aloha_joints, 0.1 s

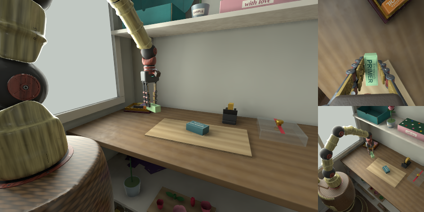R joints 23 16 28 88 -1 48 -63, 569 -228 114, -1 -1 -100, 65 -76 0, 36. Torso joints 159. Base. Camera -268 -357 330, 96 10 -27, 9 -100 -2
[0.396, 0.277, 0.484, 1.540, -0.015, 0.840, -1.096, 0.27, 0.159, 0.000, 0.000, 0.000]

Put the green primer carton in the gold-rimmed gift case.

[0.325, 0.357, 0.450, 1.442, -0.001, 0.880, -1.155, 0.25, 0.159, 0.000, 0.000, 0.000]
